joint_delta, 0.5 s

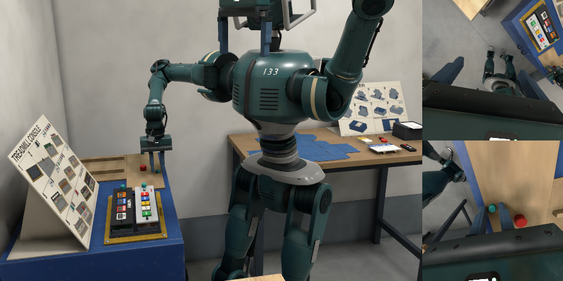R joints 95 96 -124 138 -113 71 -8, 242 -347 924, -1 0 -100, 82 -58 0, 24. L joints 157 30 -121 84 -37 105 -134, 379 172 1385, 0 0 -100, 0 -100 0, 110. Torso joints 474. Base. Camera 1128 798 1472, -68 -67 -30, -70 72 -2

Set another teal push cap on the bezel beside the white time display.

R495497496497494493503476
